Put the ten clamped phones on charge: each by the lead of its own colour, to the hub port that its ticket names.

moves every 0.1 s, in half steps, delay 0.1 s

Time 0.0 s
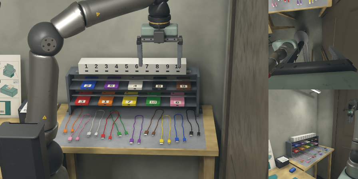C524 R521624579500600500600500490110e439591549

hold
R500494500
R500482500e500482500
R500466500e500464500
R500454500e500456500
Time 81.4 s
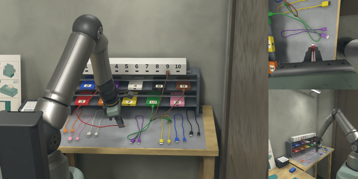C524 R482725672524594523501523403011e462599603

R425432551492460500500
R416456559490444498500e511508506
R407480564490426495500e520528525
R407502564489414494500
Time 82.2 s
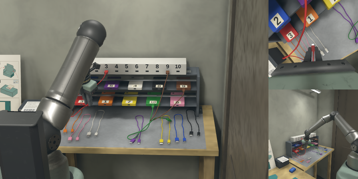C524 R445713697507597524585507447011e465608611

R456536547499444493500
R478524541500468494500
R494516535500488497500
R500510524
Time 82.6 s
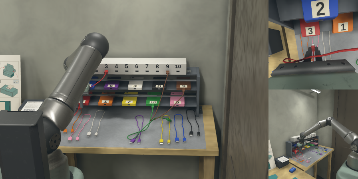C524 R435721708502597524599500489011e466621621

R501506516
R501502507
hold
hold
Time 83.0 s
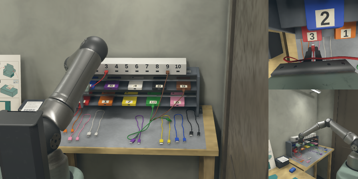C524 R435722712503597524600500490011e465625623

hold
R501498504503500500500
R501498507
R500500508503500500500
R501500510
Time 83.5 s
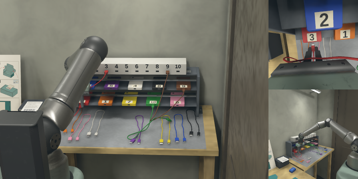C524 R436722713503597525600500490011e465624623

R502500511
R501500513
R501500516
R502500520
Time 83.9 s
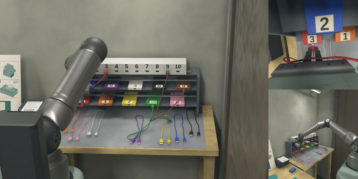C524 R436722715502597525600500490011e464626624

R503500521
R503500521
hold
R503500519
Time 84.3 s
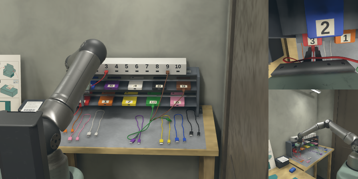C524 R436722716502597523600500490011e463628626

R502498511
R501500504
R501498501
hold
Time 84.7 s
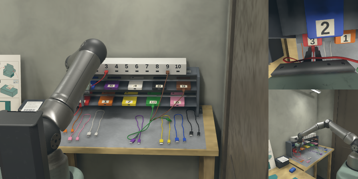C524 R436722716502597525600500490011e464627625

hold
R501498501
R500498500501500499510
R500498500501500499508
R500496500
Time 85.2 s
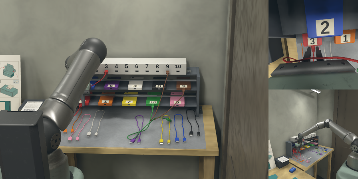C524 R436722716503597526600500491020e464626625

R500490497e507500496
R500478494e509492489
R499458487
R498438483
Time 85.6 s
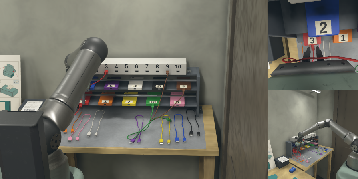C524 R436718715503597526600500490019e465625624

R498424480
R498420477499500501510
R503422470
R509428462e514452455
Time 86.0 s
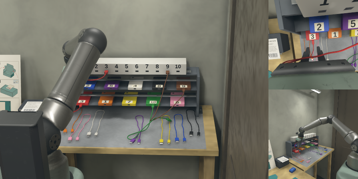C524 R436702710502597526600500490029e465615617

R526442442e524448440
R542458422e530444422
R560472420499506501500e530450419
R573484432500512503500e531462427
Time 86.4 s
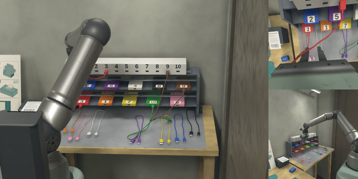C524 R442690696502597526599500490029e469603604

R593498454500518506500e537482443
R609506472498526507500e539500460
R614510481500530508500e539508468
R616510482500530508500e538512471
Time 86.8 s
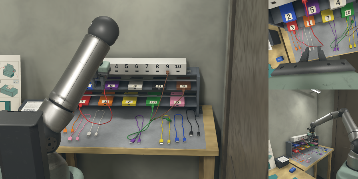C524 R464690687503597525596504474029e477598590

R616510482500530508500e538514474
R617512484501532507500e538518477
R617512484503532506500e538520477
R617510484504530507500
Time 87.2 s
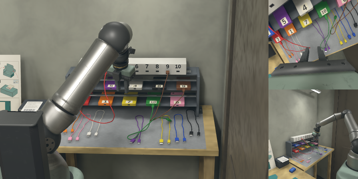C524 R490692683502597525587510451029e485601584

R614510486504530507500
R611514489503528506500
R602518500503524506500
R597524510503520506500e536550510
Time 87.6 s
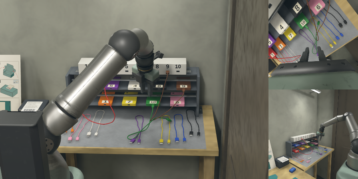C524 R515695680503596527574516434029e493607581

R593528516503518503500e534556517
R585526520501516501500e528556526
R566524529501514501500
R548524538503510500500
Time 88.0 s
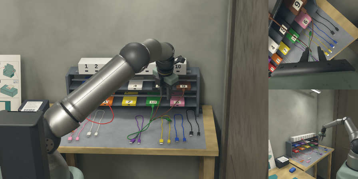C524 R534700684503596528563519425029e501619585

R524522548
R508520554
R501522558
R500522554500500500500
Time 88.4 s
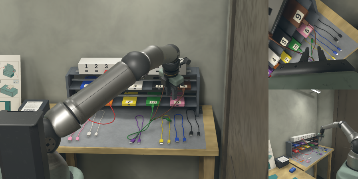C524 R539705695504596529561520424029e501630595

R498526540
R499532525
R498538513
R497542505
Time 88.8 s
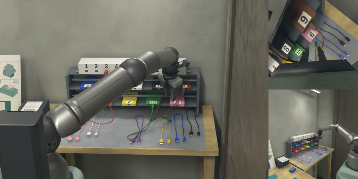C524 R539712703504596529561520423029e498640605

R496542501
R494542500
R494544500
R497544500e508526500
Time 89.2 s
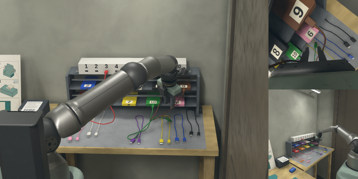C524 R538721703504596529561520424029e499644606

R499544501
R499542501
R497530503
R497520500
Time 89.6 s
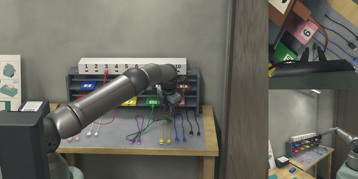C524 R538730703504596529561520424029e500649607

R500510500
hold
R500500500
hold
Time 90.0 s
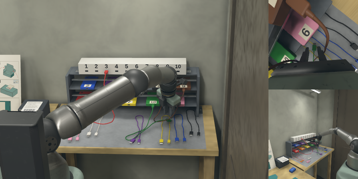C524 R537732703504596529561520424029e500650607

R500502500500502497497
R500516503506512486500
R499530501510518478500
R499532499507512483500
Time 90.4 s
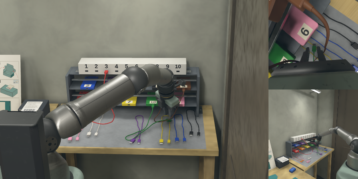C524 R537735703513594531558519421026e499648607

R500526500
R501514501
R500504500500500500490
R500500500500500500490
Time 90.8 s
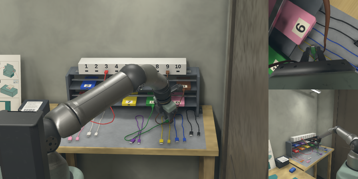C524 R537739703518593532556517419026e498646608

R500500500500500500490
R499500501500500500492
R500500500500500500492
R500500500500500500492
